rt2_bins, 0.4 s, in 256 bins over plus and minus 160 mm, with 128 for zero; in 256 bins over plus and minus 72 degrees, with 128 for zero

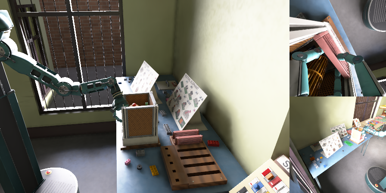R 624 174 890, 7 1 -100, -78 63 -5, 51, tips 0 -47 153, 6 3 149, -41 24 152. Base. Camera 1001 -794 1565, -21 87 -44, 97 23 -1

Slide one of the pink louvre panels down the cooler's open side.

0 128 128 128 128 128 128 165 128 128 128 138 134 132 128 128 128 128 128 128
